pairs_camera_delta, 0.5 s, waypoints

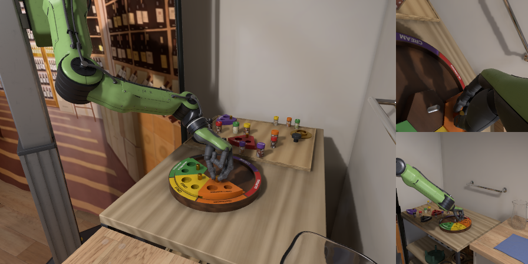R 57 124 711, -4 100 1, 94 5 -32, 4, tips 15 36 124, 24 54 126, 6 56 125, -10 43 55. Base. Camera 444, -2 -92 -38

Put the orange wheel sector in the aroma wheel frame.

position x=-1 y=+5 z=+1 rotation rx=+0.7 ry=+0.2 rz=-0.5 grip=-4 thumb thumb_x=+1 thumb_y=+11 thumb_z=-4 index index_x=-1 index_y=-4 index_z=-1 middle middle_x=-1 middle_y=-9 middle_z=-5 ring ring_x=+0 ring_y=+0 ring_z=+0 | base forward=+0 left=+0 turn_left=+0.0
